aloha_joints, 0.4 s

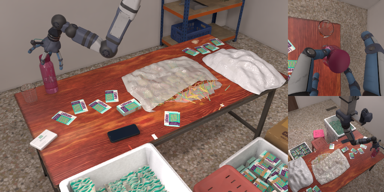R joints -44 19 107 -1 -97 92, 355 345 225, 34 32 -88, 69 -72 0, 43, tips 0 -30 146, 90 0 145, 1 29 146, -90 0 145. Torso joints 405. Base. Camera -1034 707 1005, 64 -47 -61, -59 -81 0
[-0.770, 0.324, 1.862, -0.022, -1.701, 1.598, 0.29, 0.000, -0.030, 0.146, 0.090, 0.000, 0.145, 0.001, 0.029, 0.146, -0.090, 0.000, 0.145, 0.405, 0.000, 0.000, 0.000]

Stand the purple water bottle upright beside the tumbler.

[-0.769, 0.301, 1.819, -0.040, -1.633, 1.615, 0.19, 0.000, -0.008, 0.136, 0.090, 0.000, 0.145, 0.002, -0.005, 0.128, -0.089, 0.000, 0.145, 0.405, 0.000, 0.000, 0.000]
